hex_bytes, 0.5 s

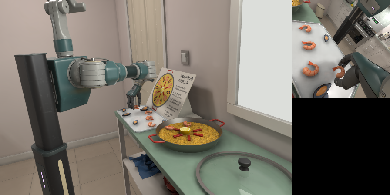R -102 425 1312, 0 100 -1, -67 -1 -75, 42, tips 15 18 125, 24 74 126, 6 76 125, -10 40 60, -21 40 55. Base. Camera 475, -2 27 96, 100 7 0

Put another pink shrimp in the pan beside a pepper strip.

C8C9AF69C7EA801C82B7F80080080080080080080080080080280D7FC7F880A7F4800800800
